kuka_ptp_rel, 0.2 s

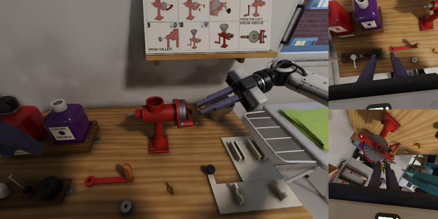R joints 79 56 -76 77 -29 78 -107, 498 -159 208, -11 93 -36, -88 -26 -40, 15. L joints 109 69 -74 133 -80 101 -115, 369 267 230, 34 0 -94, 0 -100 0, 44. Torso joints 354. Base. Head -6 38. Camera 156 -9 478, 79 -8 -61, -10 -100 0

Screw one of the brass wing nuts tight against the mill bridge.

R: PTP_REL {A1 -5.45, A2 -6.66, A3 2.22, A4 -15.08, A5 6.75, A6 3.75, A7 -4.20}
R: GRIP(0.2)
